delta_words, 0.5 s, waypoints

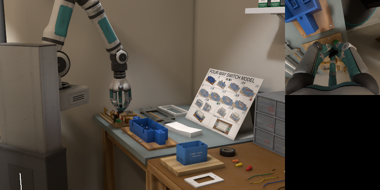R -109 429 1777, 2 100 2, -66 0 75, 13, tips 0 -16 146, 14 -5 146, 7 12 146, -7 11 146, -14 -5 146. Base. Camera 521, 0 20 98, 100 1 0

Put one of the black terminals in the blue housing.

R right 54 up 8 near 111 tipaway 2 cw 54 close 13t500510495i485504491m496487493r506487492l514505491 B500500500
